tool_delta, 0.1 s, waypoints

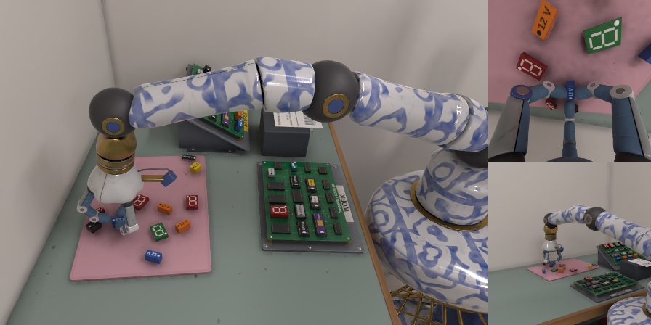R -211 573 513, -14 99 3, -32 -2 -95, 16, tips 0 -14 133, 13 9 131, -16 9 133. Base. Camera 594, 4 63 78, 100 -6 0

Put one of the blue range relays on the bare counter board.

R497500480500500501485t500503498i498497499m500500500 B500499500
